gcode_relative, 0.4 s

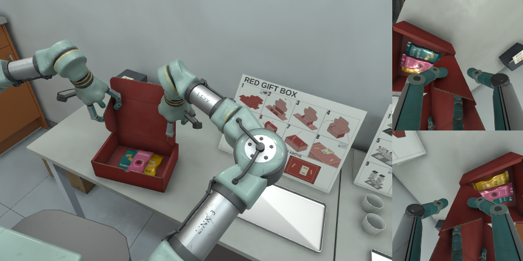R 583 -115 193, 35 14 -93, -55 84 -7, 44, tips 0 -30 147, 27 15 147, -26 13 146. L 571 117 193, 37 -10 -92, 44 89 8, 43, tips 0 30 147, 27 -15 146, -25 -13 146. Base. Camera -18 -334 746, 72 17 -67, 29 -96 6

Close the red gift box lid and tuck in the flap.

T1 G91 G1 X2.5 Y16.9 Z-0.7 A0.6 B0.6 C-2.2 S44.6
T1 M100 (index) -0.3 1.0 0.0
T1 M100 (middle) -0.6 1.5 -0.3
T2 G91 G1 X4.6 Y-16.8 Z-0.3 A-0.6 B0.0 C2.3 S44.4
T2 M100 (middle) -0.2 -1.4 0.9
